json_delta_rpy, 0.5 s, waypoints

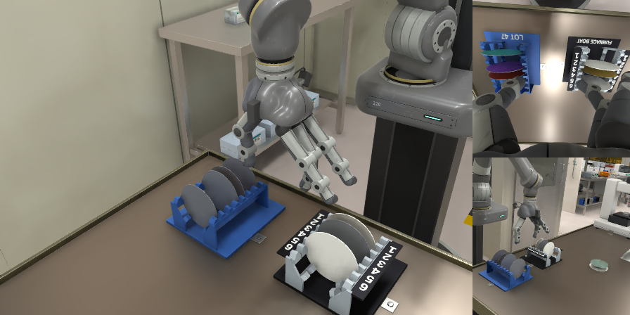R 524 -59 173, 0 1 -100, 2 100 1, 101, tips 0 -64 176, 30 125 157, 0 61 178, -30 125 157. Camera 1040 309 605, -63 -56 -54, -64 77 -6

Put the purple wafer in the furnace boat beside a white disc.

{"arm": {"position": {"x": -2.7, "y": -112.2, "z": -29.4}, "rotation": {"roll": -0.3, "pitch": 0.1, "yaw": -0.1}, "grip": 0.67, "thumb": {"thumb_x": 0.0, "thumb_y": -0.2, "thumb_z": 0.0}, "index": {"index_x": 0.0, "index_y": 0.4, "index_z": 0.2}, "middle": {"middle_x": 0.0, "middle_y": 0.4, "middle_z": 0.0}, "ring": {"ring_x": 0.0, "ring_y": 0.3, "ring_z": 0.2}}}
